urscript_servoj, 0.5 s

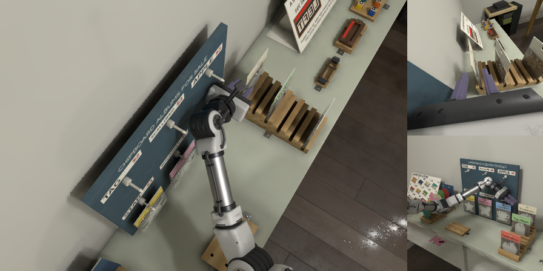R joints -21 59 48 76 -87 -71 -134, 882 -263 238, 16 -85 -50, -99 -17 -4, 32. Torso joints 685. Base. Camera 606 187 1162, 26 -27 -93, -73 -68 0
servoj([-0.3580, 1.0294, 0.8461, 1.3219, -1.5160, -1.2343, -2.3305])
rq_move(180)
set_torso([0.685])
set_base([0.000, 0.000, 0.0000])

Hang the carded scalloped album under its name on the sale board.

servoj([-0.3085, 1.0215, 0.8459, 1.2836, -1.4971, -1.1930, -2.3150])
rq_move(173)
set_base([0.000, 0.000, 0.0001])
